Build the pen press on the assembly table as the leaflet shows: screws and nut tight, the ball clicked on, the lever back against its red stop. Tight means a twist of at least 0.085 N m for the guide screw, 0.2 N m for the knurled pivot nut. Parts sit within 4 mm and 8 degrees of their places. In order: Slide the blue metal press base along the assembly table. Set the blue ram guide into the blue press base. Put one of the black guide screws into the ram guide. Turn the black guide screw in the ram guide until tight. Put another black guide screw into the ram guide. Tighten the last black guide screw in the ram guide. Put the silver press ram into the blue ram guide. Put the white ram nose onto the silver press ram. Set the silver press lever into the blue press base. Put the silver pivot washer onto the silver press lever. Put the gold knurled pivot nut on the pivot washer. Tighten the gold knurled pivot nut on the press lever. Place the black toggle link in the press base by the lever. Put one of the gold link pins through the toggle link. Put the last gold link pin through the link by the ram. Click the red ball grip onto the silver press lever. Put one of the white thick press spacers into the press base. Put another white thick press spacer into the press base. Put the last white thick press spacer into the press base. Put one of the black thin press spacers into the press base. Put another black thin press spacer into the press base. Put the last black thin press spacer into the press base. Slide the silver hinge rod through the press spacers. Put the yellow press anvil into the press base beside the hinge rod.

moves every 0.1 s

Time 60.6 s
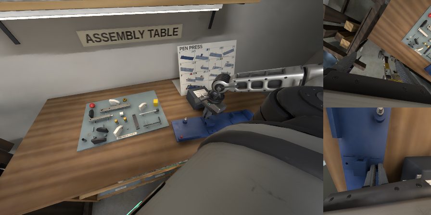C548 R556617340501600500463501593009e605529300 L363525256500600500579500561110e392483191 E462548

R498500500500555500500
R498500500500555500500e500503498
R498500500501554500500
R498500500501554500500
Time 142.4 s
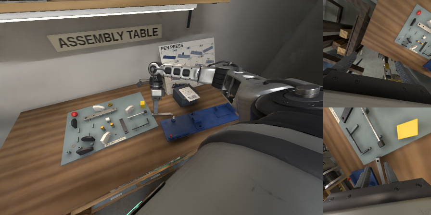C548 R488612348495593464489536593038e556553337 L363526256500600500579500561110e392482191 E462548

R499495498517502502500
R499495498517502502500
R499495498517501502500
R499495498516501502500
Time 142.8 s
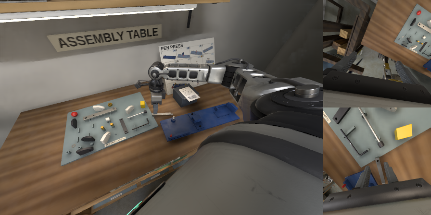C548 R488610347492599490490509599038e562550336 L363525256500600500579500561110e392482191 E462548

R499497499510501501500
hold
R500500500
hold
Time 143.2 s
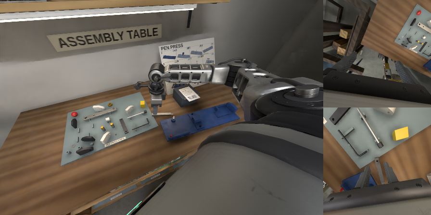C548 R487609346491600499491500600038e563549335 L363526256500600500579500561110e392482191 E462548

R500502500
R499511501498499500500
R499521500496499500500
R498523500496499500500
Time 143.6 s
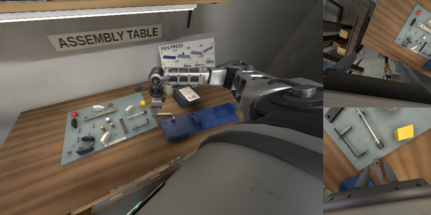C548 R487615347491599495490504599038e562551335 L363525256500600500579500561110e392482191 E462548

R498519500
R499513499
R499507499
R499502500500500501500
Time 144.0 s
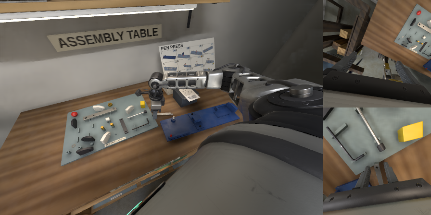C548 R486620346491599494490505599038e561554335 L363525256500600500579500561110e392482191 E462548

hold
hold
R500500500500500500462
hold
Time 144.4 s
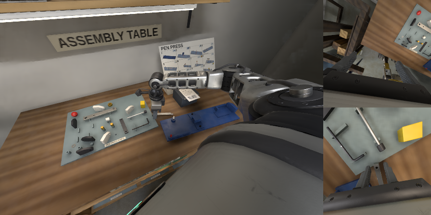C548 R486620347490599494490505599020e561554335 L363525256500600500579500561110e392482191 E462548

hold
hold
R500499500
R500491500
R500480500
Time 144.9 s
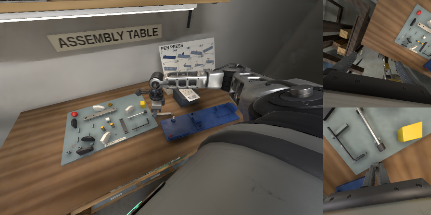C548 R486619346490599494490505599014e562553335 L363526256500600500579500561110e392482191 E462548

R502470499500499499500
R505465496
R516473486501496498500
R528484476502493497500
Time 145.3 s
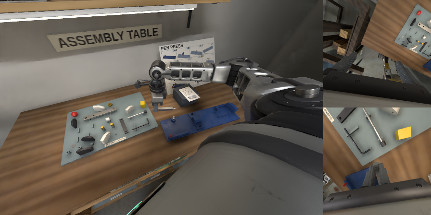C548 R490606344492600495487504599014e565548335 L363526256500600500579500561110e392482191 E462548

R535493471503492496500
R536499470503492496500
R534504471502492496500
R530508474502492496500
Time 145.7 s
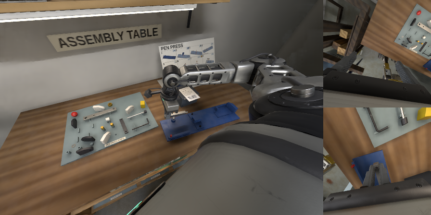C548 R505605331497600499475501597014e578543330 L363525256500600500579500561110e392482191 E462548

R520515483501495497500
R509521493500498499500
R502522498500499499500
R500519499
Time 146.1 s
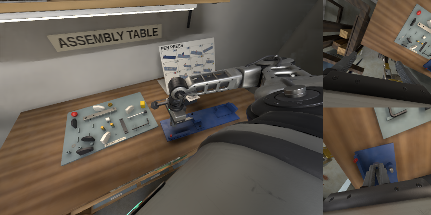C548 R510613326500600499470501595014e581544327 L363525256500600500579500561110e392482191 E462548

R500511500
hold
hold
hold
R501499501
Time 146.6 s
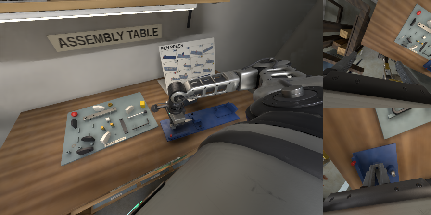C548 R510616326500600500470501595014e580545327 L363525256500600500579500561110e392482191 E462548

R503499502501501500500
R507500503
R511500503
R510499503
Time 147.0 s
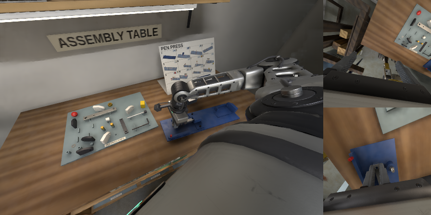C548 R514616327500600500471500596014e583543326 L363525256500600500579500561110e392482191 E462548

R507499503
R506500502
R505500502
R504499501
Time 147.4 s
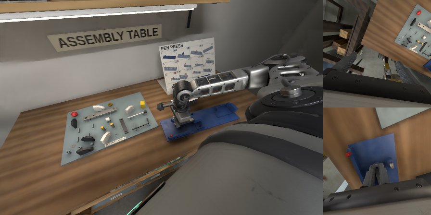C548 R516616328500600500471500596014e585541325 L363525256500600500579500561110e392482191 E462548

hold
hold
hold
R509499503
R518499506
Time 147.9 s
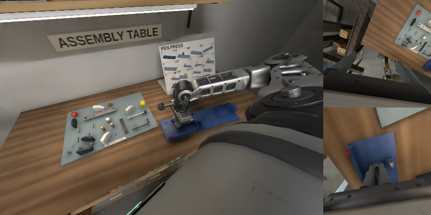C548 R518616328500600500470500596014e587540324 L363526256500600500579500561110e392482191 E462548

R521499507
R521500507
R521500507
R520499506
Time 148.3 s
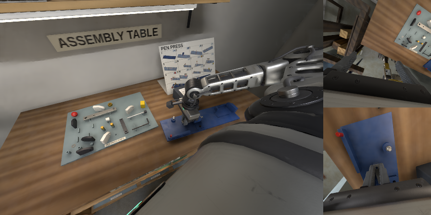C548 R527616331500600500471500596014e593533319 L363526256500600500579500561110e392482191 E462548

R517499506
R514499505
R511500504
R508500503
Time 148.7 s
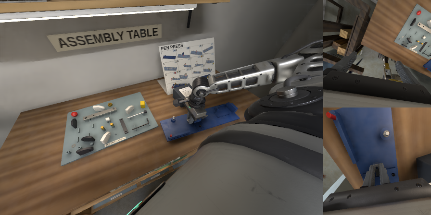C548 R533616333500600500471500596014e596529316 L363526256500600500579500561110e392482191 E462548

R505500501
R502500501
hold
hold
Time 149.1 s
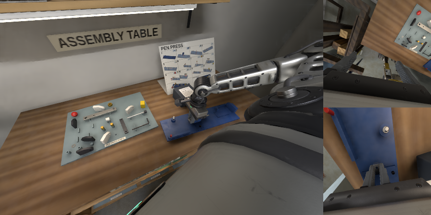C548 R535616334500600500471500596014e596528315 L363526256500600500579500561110e392482191 E462548

R500500500500500500510
R500500500500500500509
hold
hold
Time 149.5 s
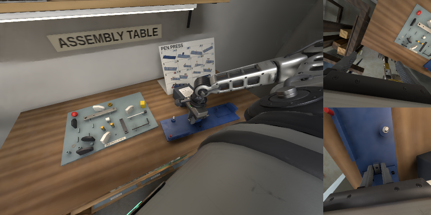C548 R535616334500600500471500596023e596528315 L363526256500600500579500561110e392482191 E462548

R499494499
R499483499
R493475500500499500503
R481475501
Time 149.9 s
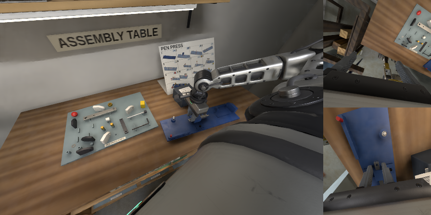C548 R532608334500600500470500595026e597526314 L363525256500600500579500561110e392482191 E462548

R468482501500499500500
R457492501500499500500
R451499502500498500500e464532531
R449500502500498500500e458529530
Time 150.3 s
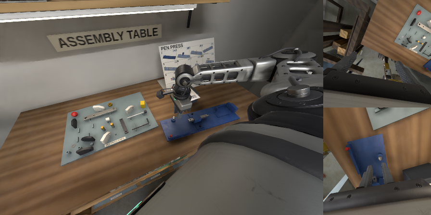C548 R513605335500600500467500595026e586538324 L363525256500600500579500561110e392482191 E462548

R449500502500498500500e454525527
R449500501500498500500e453525522
R450500501500498500500e451521518
R450500501500498500500e451515515
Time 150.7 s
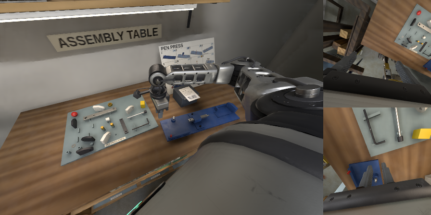C548 R490604335501600500465500594026e565548335 L363525256500600500579500561110e392482191 E462548

R449500502
R449500502501498501500
R450500501
R450500501500498500500
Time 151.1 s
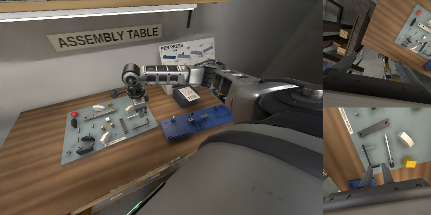C548 R468604336500600500463500593026e543552339 L363525256500600500579500561110e392482191 E462548

R449500502500498500500
R449500502500498501500
R450499502501498501500
R450500501501498501500
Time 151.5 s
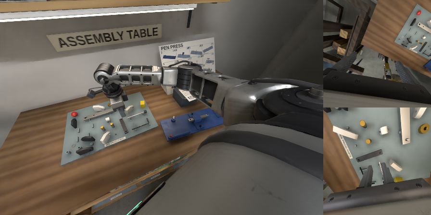C548 R445604337501600500460500591026e520552337 L363525256500600500579500561110e392482191 E462548

R450500501500498501500
R451500502500498501500
R460504502
R475511502501499501500
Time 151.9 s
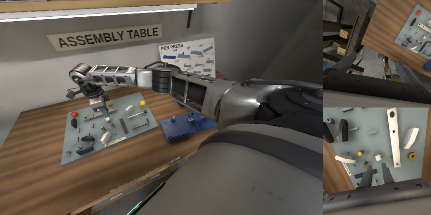C548 R427606338500600500458500591026e499549329 L363525256500600500579500561110e392482191 E462548

R489512502
hold
hold
R500500500
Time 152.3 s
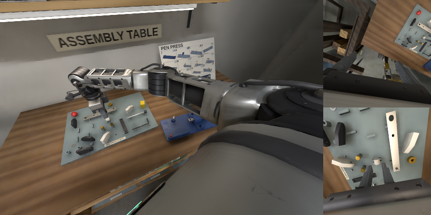C548 R425608338500600501457499590026e496550326 L363525256500600500579500561110e392482191 E462548

hold
R499506500
R499514500499500500500
R500519500
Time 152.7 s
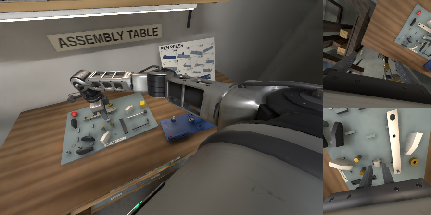C548 R425612338500600500457500590026e495551325 L363525256500600500579500561110e392482191 E462548

R500517500500501500500
R500513500
R500508500
R500504500
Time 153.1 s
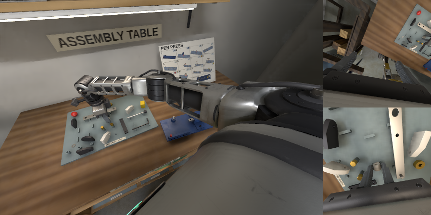C548 R425617338500600500458500591026e495553324 L363525256500600500579500561110e392482191 E462548

hold
hold
R500501500500500500474
hold
hold
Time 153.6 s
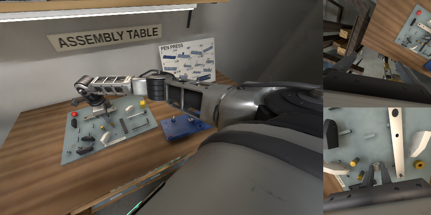C548 R425617338500600500458500591019e495553324 L363525256500600500579500561110e392482191 E462548

hold
R500500500
R500490500
R502477500
R508467500
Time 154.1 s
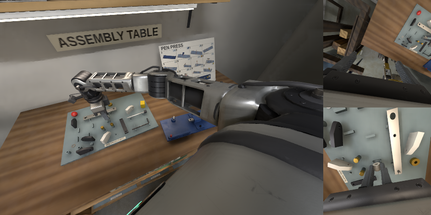C548 R425610338500600500458500591019e496551326 L363525256500600500579500561110e392482191 E462548

R518466500
R535478500
R549492500499501499500
R555500500499502499500
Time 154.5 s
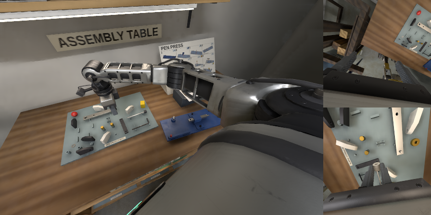C548 R442602338499600500459499591019e511550335 L363525256500600500579500561110e392482191 E462548

R556501500499502499500e554509513
R556501499
R556501499500502499500
R556501500
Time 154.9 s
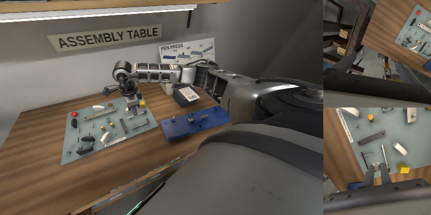C548 R467602337500600501461499592019e536552339 L363526256500600500579500561110e392482191 E462548

R556501500499501500500
R556501499499502500500
R556500499
R556500500499501499500
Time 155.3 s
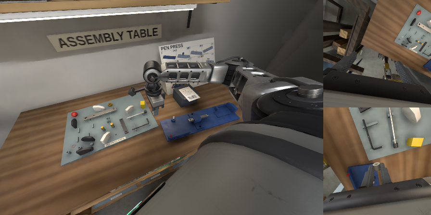C548 R491602337499600500463500593019e561549336 L363526256500600500579500561110e392482191 E462548

R555501500499502499500
R555501500
R555500500500501500500
R555500500500501500500
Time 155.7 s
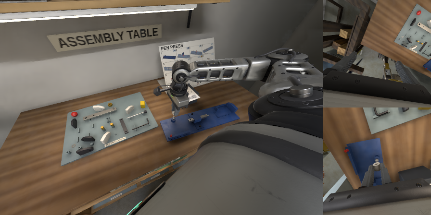C548 R516602337500600500465500594019e584539326 L363526256500600500579500561110e392482191 E462548

R555500501500502500500
R554500503
R554500506500502499500
R555500509
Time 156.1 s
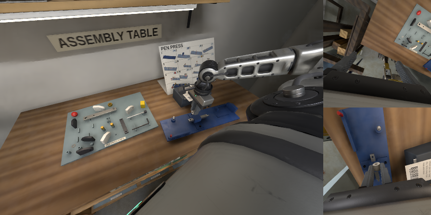C548 R540602338500600500468500595019e599523311 L363526256500600500579500561110e392482191 E462548

R554500511500501500500e516474467
R552501511500502500500e512480471
R548505510e508485478
R534514507
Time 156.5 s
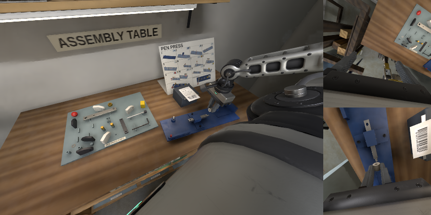C548 R562604343500600500470500595019e605513298 L363525256500600500579500561110e392482191 E462548

R517523504
R506526502
R501524501
R500514500
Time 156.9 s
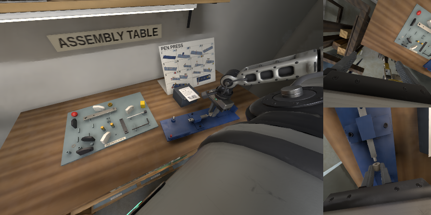C548 R565614343500600500469500595019e604515301 L363526256500600500579500561110e392482191 E462548

R500504499500501500500
hold
hold
R499499500500499500500
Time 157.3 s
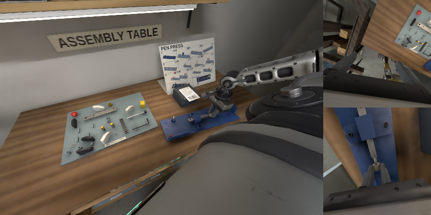C548 R565615343500600500470500595019e603515302 L363526256500600500579500561110e392482191 E462548

R499497500
R497498500
R495499499
R495500499
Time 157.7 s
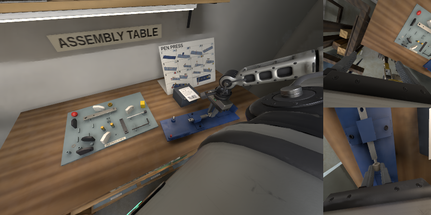C548 R563614343500600500469500595019e603515302 L363526256500600500579500561110e392482191 E462548

R496500498
R496501498
R496501499
R497501499
